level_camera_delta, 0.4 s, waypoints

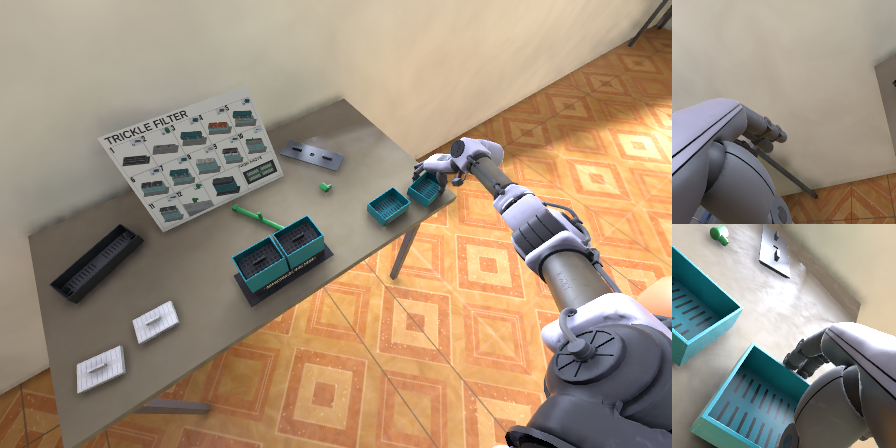R 300 756 634, 0 100 0, -71 0 70, 75, tips 14 1 125, 24 91 126, 5 91 125, -11 40 62, -27 38 56. L -530 506 -125, -36 93 5, 83 34 -45, 96, tips 15 12 123, 26 -105 124, 5 -106 125, -16 -106 122, -40 -102 103. Base. Head -46 57. Camera 1577, 0 84 54, 100 0 0

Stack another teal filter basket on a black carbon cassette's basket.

R480440490500500501485t502524500i499487500m500489499r500501496l500501497 L500500500499501499500 B500500500
